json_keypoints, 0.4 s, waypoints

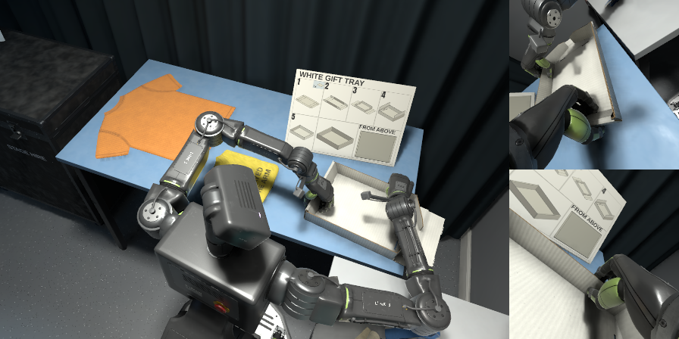R 593 -329 830, 43 6 -90, 89 11 43, 0, tips 16 39 122, 20 51 125, 4 50 124, -12 50 121, -27 55 108. L 400 -125 825, -3 15 -99, -27 95 15, 33, tips 15 -23 125, 21 -70 125, 4 -71 126, -13 -70 121, -27 -73 110. Base. Camera -324 -269 1892, 56 29 -78, 48 -88 1
{"right": {"points": [541.9, -335.9, 938.1, 584.5, -329.9, 825.7, 602.4, -327.6, 834.3], "thumb": [15.6, 38.8, 121.8], "index": [20.2, 51.2, 124.6], "middle": [4.5, 50.0, 124.0], "ring": [-12.2, 50.4, 120.6], "little": [-26.8, 54.7, 108.5]}, "left": {"points": [403.8, -142.2, 943.4, 393.2, -99.4, 828.7, 407.3, -149.8, 820.8], "thumb": [14.6, -22.6, 124.6], "index": [20.7, -70.3, 125.4], "middle": [4.0, -70.6, 125.5], "ring": [-12.6, -69.8, 121.1], "little": [-27.5, -73.5, 109.5]}, "base": [0.0, 0.0, 0.000]}

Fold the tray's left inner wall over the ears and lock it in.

{"right": {"points": [541.5, -336.2, 937.7, 584.7, -330.0, 825.4, 602.9, -327.7, 834.4], "thumb": [15.5, 62.3, 111.3], "index": [19.3, 28.4, 111.7], "middle": [4.7, 42.6, 119.6], "ring": [-11.7, 49.1, 119.7], "little": [-26.8, 54.9, 108.4]}, "left": {"points": [404.5, -142.1, 942.3, 395.2, -103.9, 827.1, 406.4, -143.4, 820.6], "thumb": [14.6, -28.6, 124.6], "index": [20.7, -65.3, 125.4], "middle": [4.0, -64.6, 125.5], "ring": [-12.6, -69.9, 122.3], "little": [-27.5, -69.4, 109.5]}, "base": [-0.1, 0.1, 0.000]}
